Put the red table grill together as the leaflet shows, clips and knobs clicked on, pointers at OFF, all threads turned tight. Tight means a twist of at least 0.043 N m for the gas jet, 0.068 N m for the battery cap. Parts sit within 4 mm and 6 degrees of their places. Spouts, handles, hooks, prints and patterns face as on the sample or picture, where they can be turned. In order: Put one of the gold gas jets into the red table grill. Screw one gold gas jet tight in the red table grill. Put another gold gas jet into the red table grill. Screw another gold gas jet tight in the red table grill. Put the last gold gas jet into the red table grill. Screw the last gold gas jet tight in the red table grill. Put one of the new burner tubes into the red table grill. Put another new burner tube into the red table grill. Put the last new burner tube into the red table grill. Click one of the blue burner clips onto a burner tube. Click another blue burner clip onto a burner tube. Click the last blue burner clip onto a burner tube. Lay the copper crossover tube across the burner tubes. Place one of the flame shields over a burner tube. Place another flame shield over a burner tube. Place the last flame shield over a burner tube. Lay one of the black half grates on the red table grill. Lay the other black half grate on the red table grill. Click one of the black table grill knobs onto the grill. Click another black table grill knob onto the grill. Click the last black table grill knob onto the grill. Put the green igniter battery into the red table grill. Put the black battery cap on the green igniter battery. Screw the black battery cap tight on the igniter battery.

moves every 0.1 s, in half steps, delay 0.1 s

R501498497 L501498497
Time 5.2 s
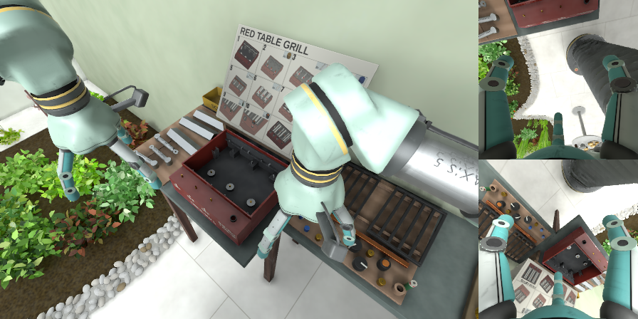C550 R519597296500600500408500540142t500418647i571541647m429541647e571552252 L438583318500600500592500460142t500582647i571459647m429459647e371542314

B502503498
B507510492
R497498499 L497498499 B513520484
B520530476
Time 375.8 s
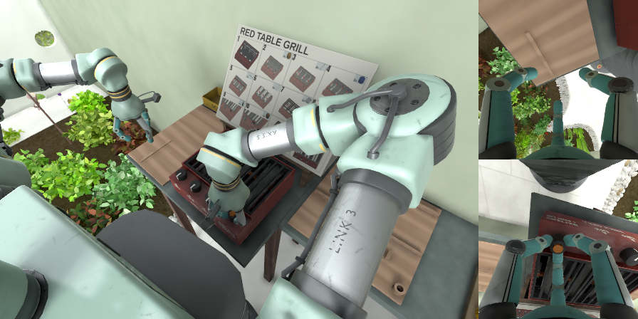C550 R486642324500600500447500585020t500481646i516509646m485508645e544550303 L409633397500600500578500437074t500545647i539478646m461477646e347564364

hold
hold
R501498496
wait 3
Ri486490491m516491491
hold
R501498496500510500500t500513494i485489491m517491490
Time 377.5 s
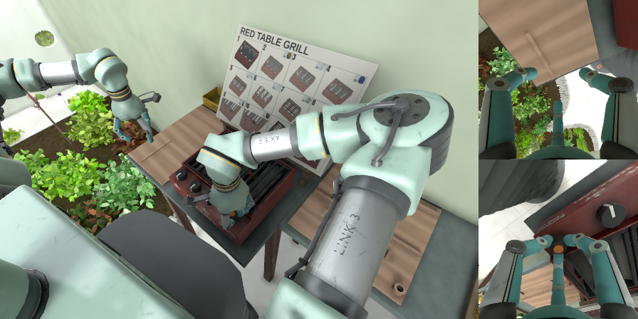C550 R486642324500600499554500584020t500482646i516509646m485509646e547556303 L409633397500600500578500437074t500545647i539478646m461477646e347565364

R499498496502636499500
R499498496502636499500
R499498496500636500500
R499498496500636500500
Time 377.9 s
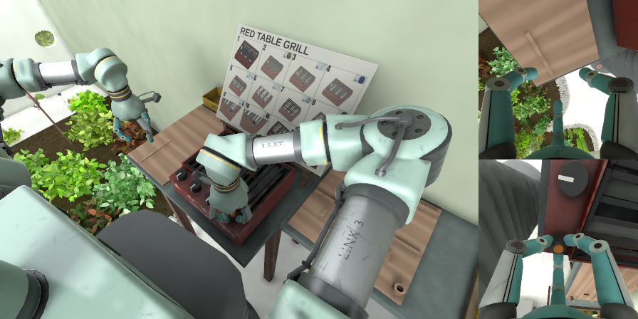C550 R486642324500600500596500527020t500482646i516509646m485509645e549562303 L409633397500600500578500437074t500545647i539478646m461477646e347565364

R499498498500636500500i483490490m517489490
R499498498502636499500
R499498498502634499500e511548496
R499498498500634500500 Le506502504
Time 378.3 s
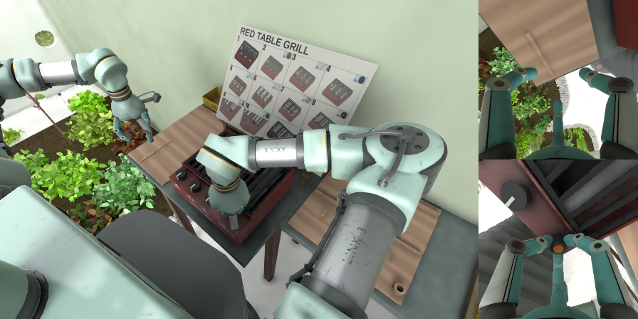C550 R486642324500600500585500447020t500482646i516509646m485509645e551570302 L409633397500600500578500437074t500545647i539478646m461477646e347565364

R501498497500634500500
R501496497500636500500
R501498497500636500500e503550497
R501496497500636500500
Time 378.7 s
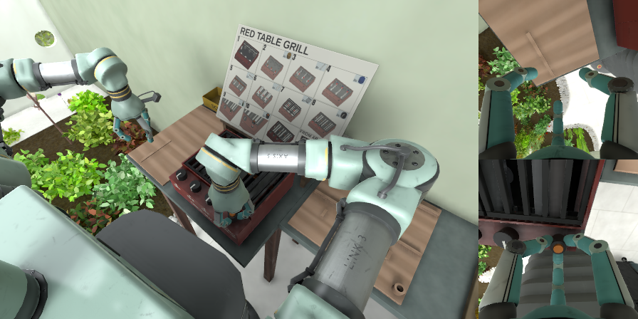C550 R486642324500600500518500402020t500482646i516509646m485508646e552578302 L409633397500600500578500437074t500545647i539478646m461477646e347565364

R501498497500634500500
R501498496499634498500
R501496496500634500500
R501496496500636500500e492556496
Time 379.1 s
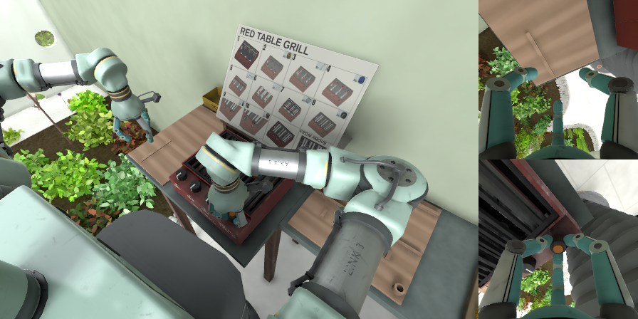C550 R486643324500600500440500420020t500482646i516509646m485508646e552586301 L409633397500600500578500437074t500545647i539478646m461477646e347565364

R501496496500636500500
R501496496500636500500
R501496496500634500500e491538499
R501496496500616500500e494522500
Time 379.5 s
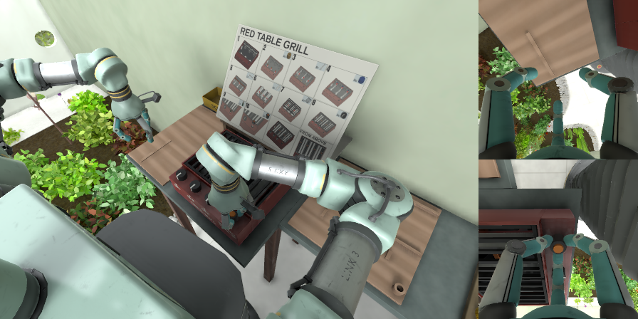C550 R486643324500600500400500491020t500482646i516509646m485508646e551596300 L409633397500600500578500437074t500545647i539478646m461477646e347565364

R501496496500574500500
hold
R501496496500508500500
hold
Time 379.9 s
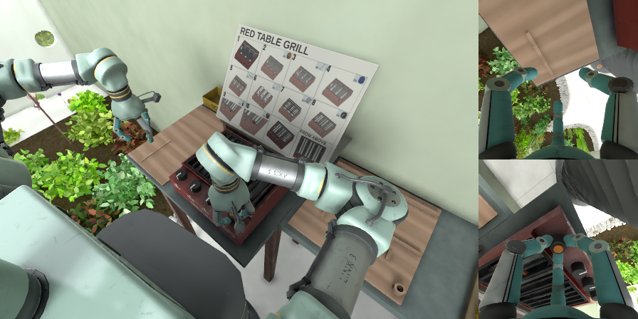C550 R486643324500600500403500524020t500482646i516509646m485508646e550597300 L409633397500600500578500437074t500545647i539478646m461477646e347565364

hold
R501494496t500508496i490494495m511494494
R501492496t500501499i498499499m502499499
R501490496500496500500t500499500i501501500m499500500
R501490496500488500500t500498500i502501500m498501500
R499492496500450500500t500497500i503501500m498501500
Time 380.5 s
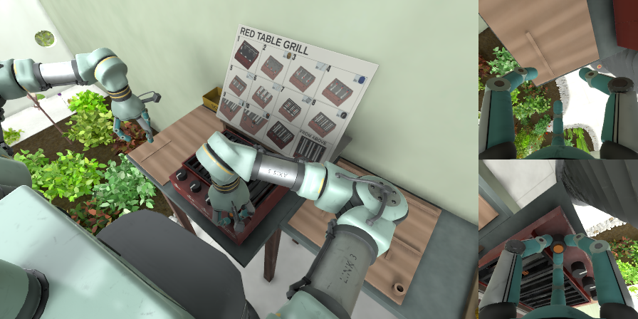C550 R486642324500600500402500522025t500480646i518511646m482510647e550597301 L409633397500600500578500437074t500545647i539478646m461477646e347565364

R499494496500408500500t500497500m498501500
R499496498500378500500m499501499
R501498497500368500500
R501498497500366500500t500499500i501501500m498501500
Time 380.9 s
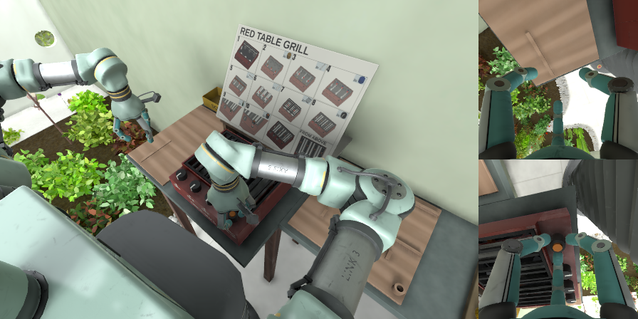C550 R486641324500600500405500469029t500477646i520511646m481511646e551589301 L409633397500600500578500437074t500545647i539478646m461477646e347565364

R501498497500366500500t500498500
R501498496500366500500i501501500m498501500
R501498496500366500500i501501500m499501500
R501498496500366500500
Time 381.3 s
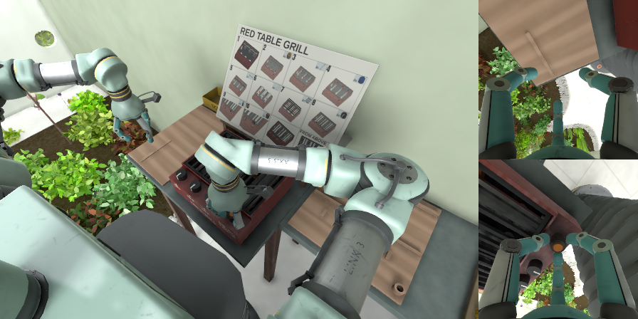C550 R486642324500600500459500409032t500475646i521512646m479512646e552580302 L409633397500600500578500437074t500545647i539478646m461477646e347565364

R499496498500366500500
R499496498500366500500
R501498497500366500500
R501498496500366500500
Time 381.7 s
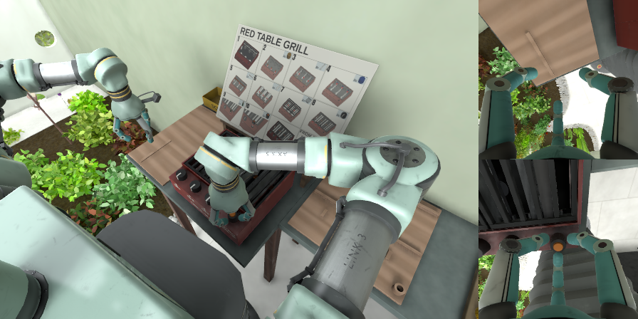C550 R486641324501600500548500412033t500475646i521513646m479512646e551571302 L409633397500600500578500437074t500545647i539478646m461477646e347565364

R501498496499366503500e497466499
R501496497499366503500
R501498497500366500500
R501498497500364500500
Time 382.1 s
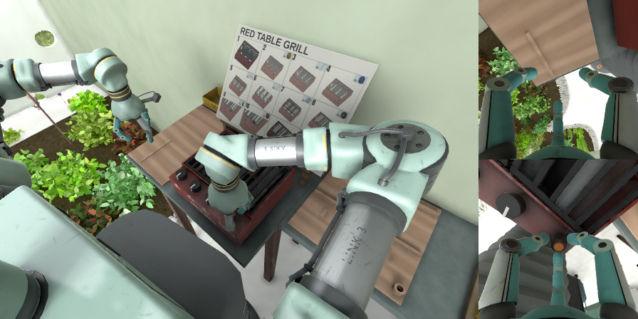C550 R486641324500600500594500466033t500475646i521513646m479512646e550564302 L409633397500600500578500437074t500545647i539478646m461477646e347565364

R501498496500364500500
R501498497500366500500
R501498497500366500500
R499496498501366502500
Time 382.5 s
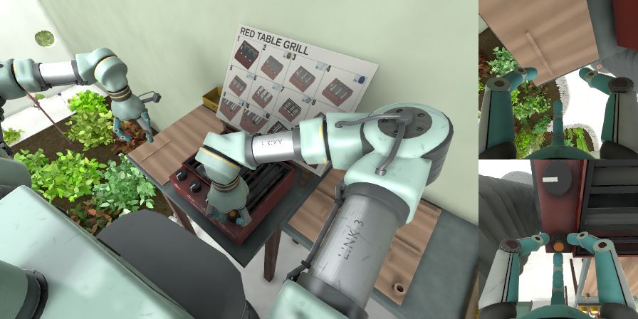C550 R486642324500600500588500547033t500475646i521513646m479512646e548557303 L409633397500600500578500437074t500545647i539478646m461477646e347565364

R501496496500366500500
R501498496500366500500
R501498497500372500500t500503500i497498500m502499500
R499498498500412500500t500504500m503498500
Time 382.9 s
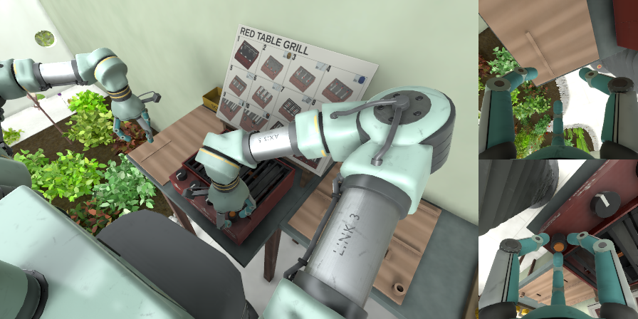C550 R486641324500600500526500597033t500475646i521513646m479512646e545552303 L409633397500600500578500437074t500545647i539478646m461477646e347565364

R499498498500456500500t500504500i497498500
Rt500504500i497498500m503498500
R501498496500506500500t500504500i497498500m503498500
R501498497500546500500t500504500i497498500m499501500
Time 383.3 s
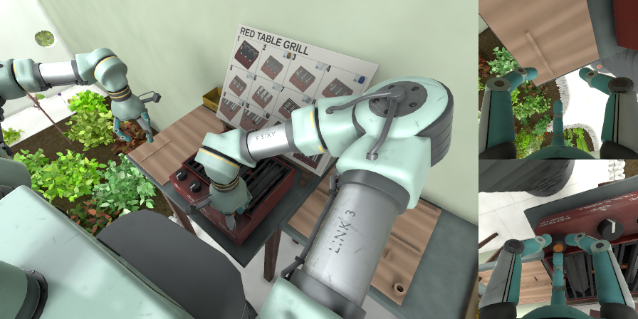C550 R486642324500600500498500600024t500480647i517510646m482510646e545551303 L409633397500600500578500437074t500545647i539478646m461477646e347565364

R501498497500586500500t500503498i495497498m505498498
R501498497500614500500t500507496i490494494m511494494
R501498497500624500500t500508496i489494494m511493495
R501498496500626500500t500509496i488494493m511492494
